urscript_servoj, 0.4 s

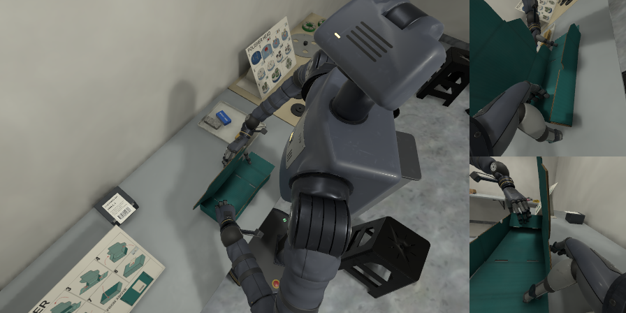R joints 2 50 -57 75 -29 41 81, 279 -199 24, -21 56 -80, 68 68 29, 96, tips 30 -13 123, 22 97 127, 4 106 126, -12 107 122, -28 104 102. L joints -8 40 -50 109 34 -32 -35, 268 84 51, 16 -4 -99, -25 96 -8, 78, tips 15 0 124, 21 -89 126, 4 -97 125, -12 -96 121, -28 -95 107. Torso joints 910. Base. Camera 219 408 1077, 7 -52 -85, -97 -23 6
servoj([0.0361, 0.8780, -0.9872, 1.3140, -0.5105, 0.7077, 1.4086]) # right
rq_move(0) # right
set_thumb([0.030, -0.013, 0.123]) # right
set_index([0.022, 0.097, 0.127]) # right
set_middle([0.004, 0.106, 0.126]) # right
set_ring([-0.012, 0.107, 0.122]) # right
set_little([-0.028, 0.104, 0.102]) # right
servoj([-0.1430, 0.6925, -0.8703, 1.9016, 0.5912, -0.5572, -0.6105]) # left
rq_move(47) # left
set_thumb([0.015, 0.000, 0.124]) # left
set_index([0.021, -0.089, 0.126]) # left
set_middle([0.004, -0.097, 0.125]) # left
set_ring([-0.012, -0.096, 0.121]) # left
set_little([-0.028, -0.095, 0.107]) # left
set_torso([0.910])
set_base([0.000, 0.000, 0.0000])

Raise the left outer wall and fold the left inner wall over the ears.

servoj([0.0150, 0.8490, -0.9614, 1.2562, -0.5021, 0.7599, 1.3290]) # right
set_thumb([0.009, -0.025, 0.117]) # right
set_index([0.023, 0.098, 0.126]) # right
set_ring([-0.013, 0.107, 0.122]) # right
servoj([0.2200, 0.8021, -1.2000, 1.7542, 1.3004, -0.4649, -1.1805]) # left
rq_move(87) # left
set_thumb([0.015, -0.012, 0.125]) # left
set_index([0.021, -0.083, 0.125]) # left
set_middle([0.004, -0.093, 0.125]) # left
set_ring([-0.012, -0.090, 0.121]) # left
set_little([-0.027, -0.086, 0.109]) # left
set_base([0.000, 0.000, -0.0005])
